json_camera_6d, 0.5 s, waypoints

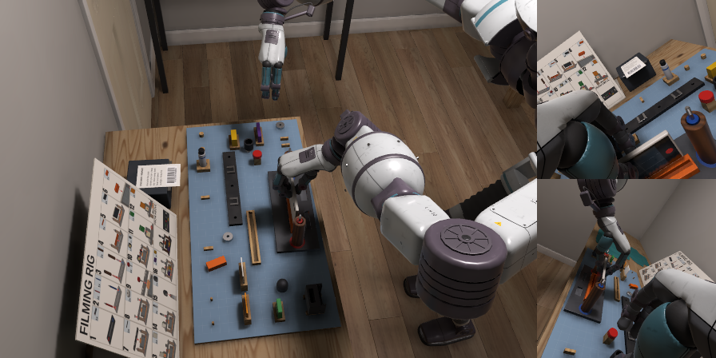R 11 -251 1428, -5 76 65, -16 64 -75, 32, tips 21 31 154, 33 84 155, 9 84 154. L 62 24 1311, -9 61 78, 99 -1 13, 2, tips 22 -46 153, 34 -69 154, 10 -68 154. Base. Camera 1167, 1 -61 -79
{"right": {"position": [0.011, -0.251, 1.428], "rotation": [0.986, 0.141, -0.086, -0.157, 0.638, -0.754], "gripper": 0.032, "thumb": [0.021, 0.031, 0.154], "index": [0.033, 0.084, 0.155], "middle": [0.009, 0.084, 0.154]}, "left": {"position": [0.062, 0.024, 1.311], "rotation": [-0.089, -0.789, 0.608, 0.991, -0.012, 0.130], "gripper": 0.002, "thumb": [0.022, -0.046, 0.153], "index": [0.034, -0.069, 0.154], "middle": [0.010, -0.068, 0.154]}, "base": [0.000, 0.000, 0.000]}

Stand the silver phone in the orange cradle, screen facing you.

{"right": {"position": [0.011, -0.250, 1.428], "rotation": [0.986, 0.141, -0.086, -0.157, 0.638, -0.754], "gripper": 0.033, "thumb": [0.021, 0.031, 0.153], "index": [0.033, 0.084, 0.155], "middle": [0.009, 0.083, 0.154]}, "left": {"position": [0.066, 0.027, 1.320], "rotation": [-0.087, -0.789, 0.608, 0.992, -0.014, 0.124], "gripper": 0.000, "thumb": [0.024, -0.066, 0.145], "index": [0.032, -0.060, 0.151], "middle": [0.008, -0.057, 0.149]}, "base": [0.000, 0.000, 0.000]}
